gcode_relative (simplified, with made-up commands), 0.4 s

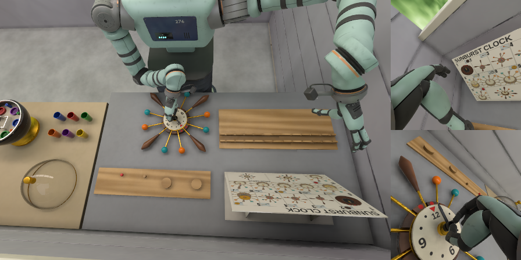R 357 -18 806, 0 -1 -100, 92 -40 0, 0, tips 15 30 90, 16 48 91, 5 37 62. L 530 478 1101, 0 0 -100, -80 -61 0, 81, tips 13 28 92, 18 -107 92, 4 -108 93. Base. Camera 731 146 1619, -35 -7 -93, -4 100 -6

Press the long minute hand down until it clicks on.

T1 G91 G1 X-0.2 Y-0.3 Z-7.9 A0.4 B0.1 C0.0 S0.0
